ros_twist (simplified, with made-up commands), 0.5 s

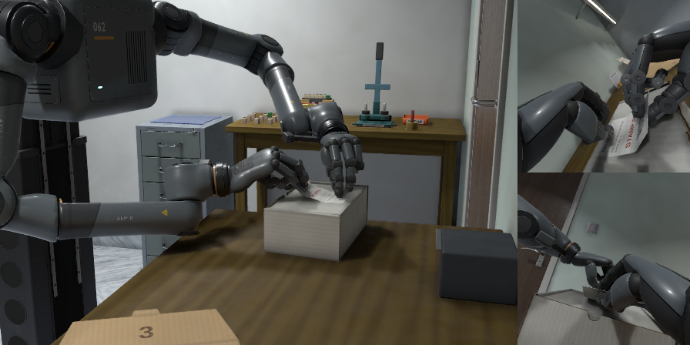R 479 67 911, 66 57 -49, 62 -3 79, 0, tips 17 39 123, 24 53 125, 6 54 124, -13 42 61. L 566 66 909, 30 -49 -82, -43 70 -57, 18, tips 17 -30 124, 25 -65 125, 6 -65 125, -13 -40 67. Base. Camera 869 -1020 1192, -39 89 -22, 92 40 -1

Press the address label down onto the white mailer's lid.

right_twist: {linear: {x: -0.001, y: 0.001, z: 0.007}, angular: {x: 0.00, y: 0.00, z: 0.00}}
right_gripper: {position: 0.001}
right_thumb: {thumb_x: -0.001, thumb_y: -0.010, thumb_z: 0.002}
right_index: {index_x: 0.000, index_y: 0.010, index_z: 0.003}
right_middle: {middle_x: 0.000, middle_y: 0.003, middle_z: 0.001}
right_ring: {ring_x: 0.000, ring_y: 0.000, ring_z: 0.000}
left_twist: {linear: {x: 0.000, y: 0.000, z: -0.009}, angular: {x: 0.00, y: 0.00, z: 0.00}}
left_gripper: {position: 0.021}
left_thumb: {thumb_x: -0.001, thumb_y: 0.005, thumb_z: 0.000}
left_index: {index_x: 0.000, index_y: 0.000, index_z: 0.000}
left_middle: {middle_x: 0.000, middle_y: 0.000, middle_z: 0.000}
left_ring: {ring_x: 0.000, ring_y: 0.000, ring_z: 0.000}
cmd_vel: {linear: {x: 0.000, y: 0.000}, angular: {z: 0.000}}
